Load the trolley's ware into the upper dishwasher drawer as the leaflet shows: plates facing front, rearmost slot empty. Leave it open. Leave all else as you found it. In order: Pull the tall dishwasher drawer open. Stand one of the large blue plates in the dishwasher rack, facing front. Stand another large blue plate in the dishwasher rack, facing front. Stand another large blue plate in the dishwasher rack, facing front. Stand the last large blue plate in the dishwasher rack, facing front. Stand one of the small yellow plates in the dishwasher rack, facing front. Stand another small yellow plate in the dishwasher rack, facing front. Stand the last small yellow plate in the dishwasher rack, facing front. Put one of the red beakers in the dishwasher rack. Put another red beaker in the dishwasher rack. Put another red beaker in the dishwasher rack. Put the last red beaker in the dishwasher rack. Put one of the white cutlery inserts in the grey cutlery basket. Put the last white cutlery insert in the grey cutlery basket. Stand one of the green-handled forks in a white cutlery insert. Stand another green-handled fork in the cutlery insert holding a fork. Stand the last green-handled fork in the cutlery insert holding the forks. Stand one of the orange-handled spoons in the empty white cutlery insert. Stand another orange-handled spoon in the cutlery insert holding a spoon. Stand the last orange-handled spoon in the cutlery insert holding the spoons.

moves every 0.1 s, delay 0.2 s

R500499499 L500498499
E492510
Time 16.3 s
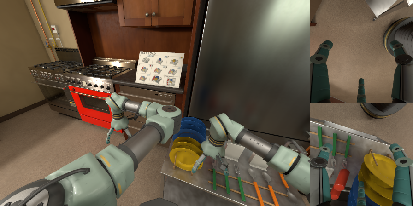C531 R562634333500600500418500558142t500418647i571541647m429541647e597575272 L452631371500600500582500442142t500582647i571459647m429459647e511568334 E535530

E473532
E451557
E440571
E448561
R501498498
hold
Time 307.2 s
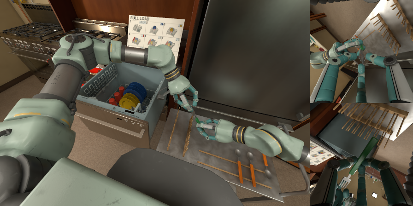C549 R552622321443560556436510424009t500481647i507505644m493505644e635578239 L538600333553577463437564544026t500521646i518489647m482490647e438543342 E520548

Lt500495500i495503500m504502500
Lt500495500i495503500m504502500
Lt500495500i495503500m504503500
Lt500495500i495503500m504503500
Lt500495500i495503499m505503500
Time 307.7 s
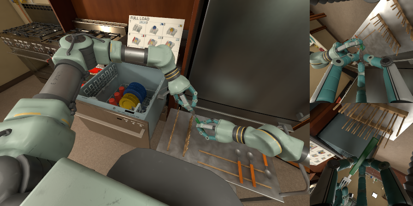C549 R552622321443560556436510424008t500481646i507506644m493506643e635578239 L538600333553577463437564544012t500514647i512493647m487492647e438543342 E520548

Lt500501500i499501499m505503500
Lt500497498i496503497m503502498
Lt500493496i491506495m507505495
Lt500488494i487508492m510507492
Lt500488494i488508492m511507493
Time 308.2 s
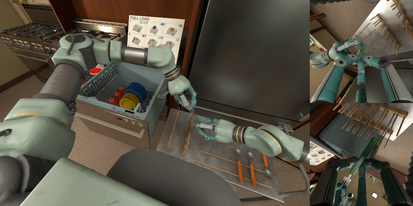C549 R552622321443560556436510424008t500481646i507507644m493506643e635578239 L538600333553577463437564544004t500511647i507495647m492495647e438543342 E520548

Li489508493m510507493
Li489509493
hold
Li490509493
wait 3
L498499500
R498499499
Li491510493m509508494
hold
hold
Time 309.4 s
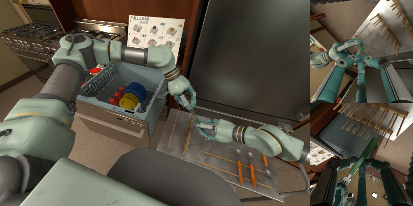C549 R552622321443560556436510424008t500481646i506507644m493506643e635578239 L537600333553577463437564544000t500510646i505496646m493496646e438543342 E520548

Rt500508497i495494497m505495497
Rt500503499i498498499m502498499
Rt500499500i501500500m499500500
Rt500498500i502501500m498501500
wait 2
R500498498t500498499i503502500m497502500 L497498500
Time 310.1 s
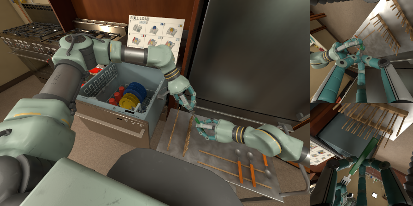C549 R552622321443560556436510424012t500479647i508508644m492507644e635578239 L537600333553577463437564544000t500510646i505496646m493496646e438543342 E520548

R507492492500501500500t500494499i510504501m491504501 L488496507501501500500t500488494i492510493m508508494
R515487485498502500500t500495500i511504502m489504502 L479493515502503500500
R524490481495507499500t500498500i510503502 L473490523504508501500
R528499481490511499500t500501501m494502502 L473488525507514502500
R531508482487515498500 L476488526510518503500
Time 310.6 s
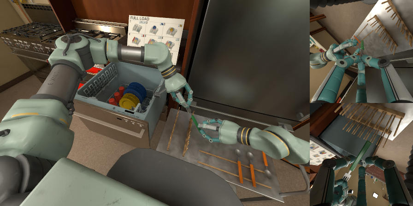C549 R555620318444561556435509425028t500474646i517511645m483511645e636576236 L533599337552577463438563546000t500510646i505497646m493496646e435543341 E520548

R532511484486516498500e505490485 L479488526512519504500e511489501
R532512485486517497500 L480489525512520504500e512487500
R531512485486517497500 L480489524512520504500
R530512484486517497500 L480489524511520504500t500488493i493510494m507508494
R530511484486516498500 L480489524512520504500
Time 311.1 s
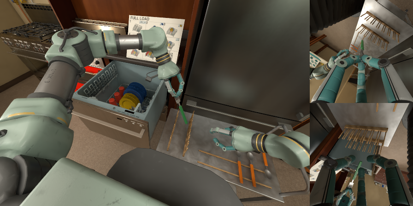C549 R570624311459573554419498441033t500475647i521512646m479512646e639571226 L522594349537585464452552571000t500510647i505497646m493496646e435540341 E520548

R530511485486516498500 L480489524512520504500
R531512486486517498500 L480489524512520504500
R531512485486517497500 L480489524511520504500
R531512485486517497500 L479489525511520504500
R531511485486516497500 L478490525512520503500
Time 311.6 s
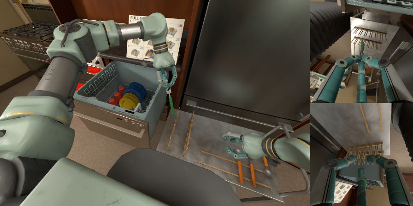C549 R584630304474585546407490466033t500475647i521512646m479512646e640568221 L513590360522593470475535590000t500510646i505497646m493496645e439536341 E520548

R531512486486516497500 L476490525512520503500
R531512486486517497500e501495502 L471491526512520503500
R530512486486517497500 L464492529511519504500
R530513486486517497500 L455495531510517504500t500487493i494510494m506508495e488500499
R530515486486516497500 L448497533509515503500
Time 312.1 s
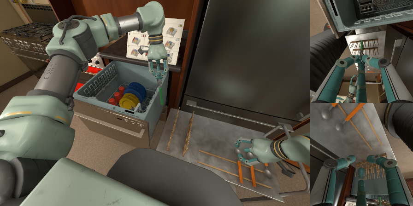C549 R599636297488594531401490493033t500475647i521512646m479512646e641567219 L502586373509598483503517598000t500510646i505497646m493496645e440534341 E520548

R529520486486516497500 L444500532508513502500
R527527487487516498500 L442503531507511502500
R522539490488515498500 L442508530506510502500
R516550493489513498500 L444514529506509502500
R508557496492510498500 L451527525505508501500
